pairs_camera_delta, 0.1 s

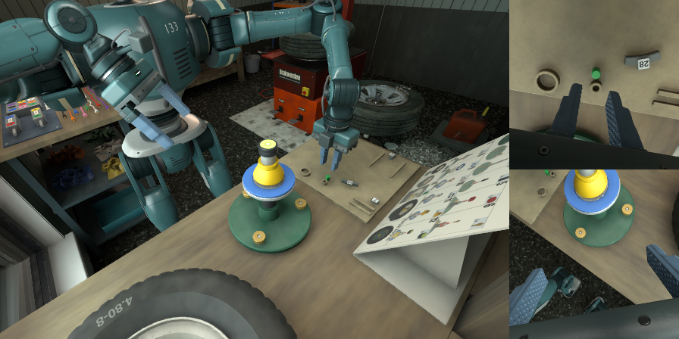R -159 -91 476, 59 62 52, -5 67 -74, 110. L 214 -19 681, 6 75 66, 63 48 -60, 28. Base. Camera 526, -6 -75 -66

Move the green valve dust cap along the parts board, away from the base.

R: position x=+0 y=+0 z=+0 | L: position x=+7 y=+4 z=+9 rotation rx=-0.1 ry=-2.1 rz=-1.6 | base forward=+0 left=+0 turn_left=+0.0
